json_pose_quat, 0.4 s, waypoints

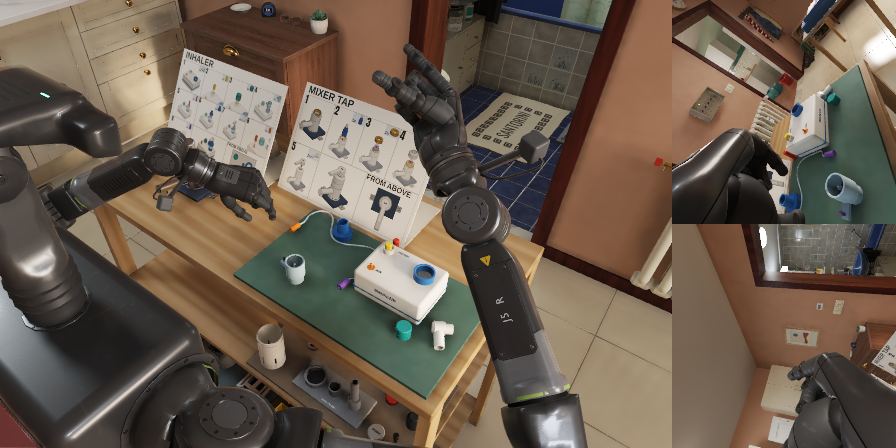R 440 -135 606, -13 80 59, 97 23 -9, 72, tips 15 -12 123, 15 105 124, 6 44 74, -10 40 67, -21 39 60. L 433 162 202, 34 -11 -93, -39 88 -25, 24, tips 15 -20 124, 15 -74 125, 6 -44 74, -10 -40 66, -22 -39 60. Base. Camera -96 -452 883, 59 46 -66, 61 -79 -1
{"right": {"position": [0.440, -0.135, 0.606], "rotation": [0.713, -0.311, -0.328, -0.536], "gripper": 0.072, "thumb": [0.015, -0.012, 0.123], "index": [0.015, 0.105, 0.124], "middle": [0.006, 0.044, 0.074], "ring": [-0.010, 0.040, 0.067], "little": [-0.021, 0.039, 0.060]}, "left": {"position": [0.433, 0.162, 0.202], "rotation": [0.158, -0.221, 0.958, -0.094], "gripper": 0.024, "thumb": [0.015, -0.020, 0.124], "index": [0.015, -0.074, 0.125], "middle": [0.006, -0.044, 0.074], "ring": [-0.010, -0.040, 0.066], "little": [-0.022, -0.039, 0.060]}, "base": [0.000, 0.000, 0.000]}

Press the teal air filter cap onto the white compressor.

{"right": {"position": [0.537, -0.196, 0.530], "rotation": [0.762, -0.315, 0.030, -0.565], "gripper": 0.071}, "left": {"position": [0.433, 0.162, 0.203], "middle": [0.006, -0.043, 0.074], "little": [-0.022, -0.040, 0.060]}}
